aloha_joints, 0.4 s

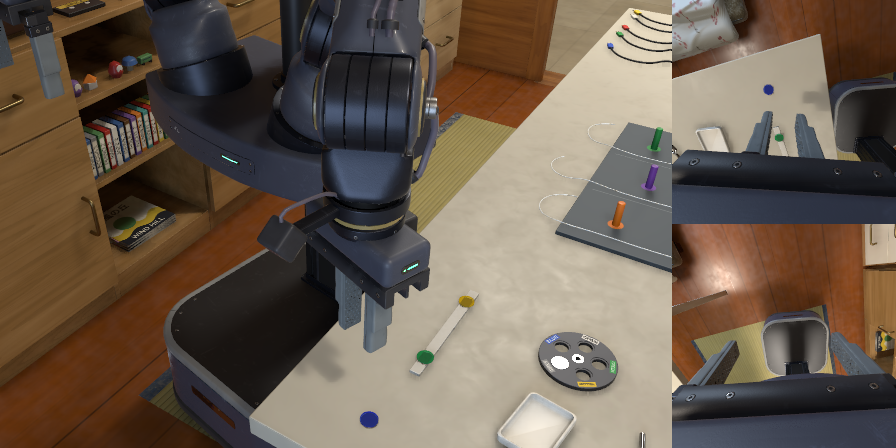R joints -34 38 9 75 -20 81 47, 443 47 218, 0 0 -100, 0 -100 0, 110. L joints 29 22 -13 84 -12 62 -46, 394 527 99, 0 -1 -100, -17 -99 1, 27. Torso joints 407. Camera 752 835 553, -59 -56 -59, -69 72 0
[0.505, 0.384, -0.224, 1.470, -0.203, 1.081, -0.798, 0.24, -0.601, 0.668, 0.150, 1.310, -0.355, 1.422, 0.827, 1.00, 0.407]

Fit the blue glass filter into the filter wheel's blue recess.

[0.588, 0.541, -0.215, 1.412, -0.171, 0.960, -0.884, 0.24, -0.600, 0.667, 0.150, 1.311, -0.355, 1.423, 0.827, 1.00, 0.407]
